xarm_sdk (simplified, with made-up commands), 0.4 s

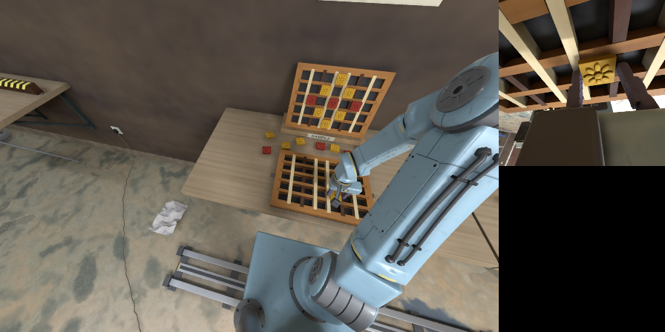R 391 -47 40, -2 -1 -100, 0 -100 1, 47. Base. Camera 11 202 656, 57 14 -81, 24 -97 0
arm.set_servo_cartesian([390.8, -47.5, 40.1, 179.3, 1.3, -0.3])
arm.set_gripper_position(558)
base.move(0.0, 0.0, 0.0)

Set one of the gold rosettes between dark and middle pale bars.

arm.set_servo_cartesian([390.3, -45.5, 40.6, 179.3, 1.3, -0.3])
arm.set_gripper_position(682)
base.move(0.0, -0.1, 0.0)
